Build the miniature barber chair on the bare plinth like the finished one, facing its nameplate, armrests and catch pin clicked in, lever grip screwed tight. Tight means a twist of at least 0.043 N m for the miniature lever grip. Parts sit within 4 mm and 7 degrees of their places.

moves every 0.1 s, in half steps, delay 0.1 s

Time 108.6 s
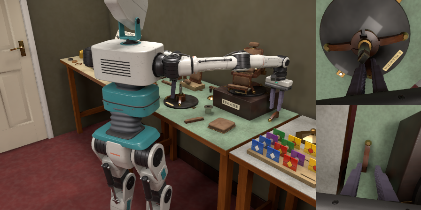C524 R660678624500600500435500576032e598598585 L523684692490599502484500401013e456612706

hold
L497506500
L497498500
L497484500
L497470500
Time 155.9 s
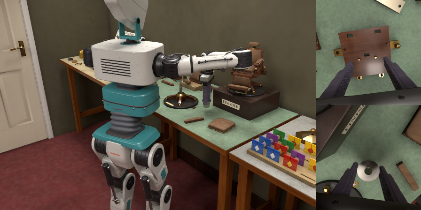C524 R569673650500600500460500409052e597593582 L471675774500600500423500437076e420607718

R442444569e482464588
R441446571e476466585
R441448571e472468581
R441446571e466468579
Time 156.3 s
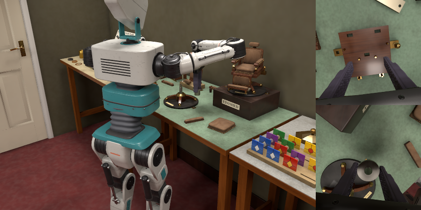C524 R557660665500600499459499409052e594585601 L471675774500600500423500437076e420607718

R441448571e460470576
R440456572e454478577
R438476574e450486576
R441500568e451496569
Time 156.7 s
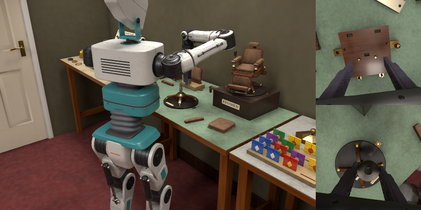C524 R544649681500600499459499409052e585579619 L471675774500600500423500437076e420607718

R463516542502500501500e470508543
R488518514e494510513
R503510500e503506500
R503504497e503500497
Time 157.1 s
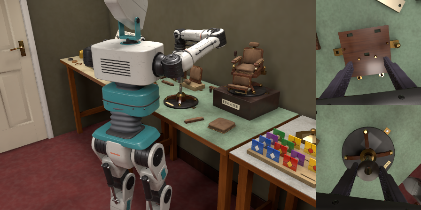C524 R535651691500600500459499409052e578579629 L470675774500600500423500437076e420607718

hold
hold
hold
R504502498
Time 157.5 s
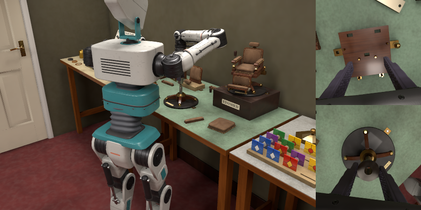C524 R536652691499600500459500409052e578580629 L471675774500600500423500437076e420607718

R504506498
R503510497
R501510498
R500508500
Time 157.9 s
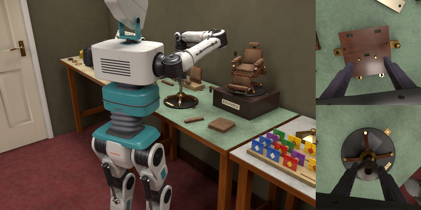C524 R536654690499600500459500409052e579580628 L471675774500600500423500437076e420607718

R500508500
R500510500
R500510500
R500508500
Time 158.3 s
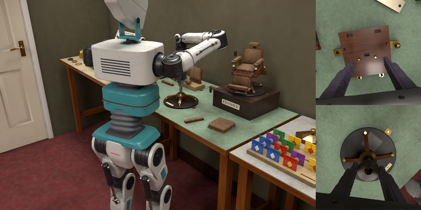C524 R536656690499600500459500409052e579581628 L471675774500600500423500437076e420607718

R500510500
R500510500
R500510500
R500508500
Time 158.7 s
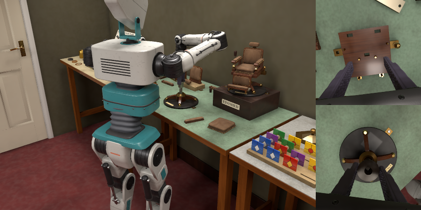C524 R536659690499600500459500409052e579583629 L471675774500600500423500437076e420607718

R500508500
R500510500
R500510500
R500510500
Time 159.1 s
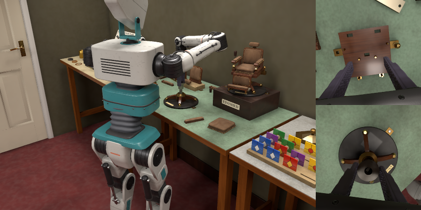C524 R536661690499600500459500409052e579584629 L471675774500600500423500437076e420607718

R500510500
R501510498
R501508498
R501508498
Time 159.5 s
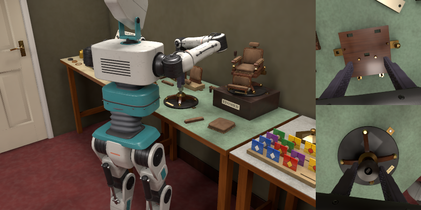C524 R536664690499600500460500409052e579585629 L470675774500600500423500437076e420607718

R500510500
R500510500
R500510500
R501510498
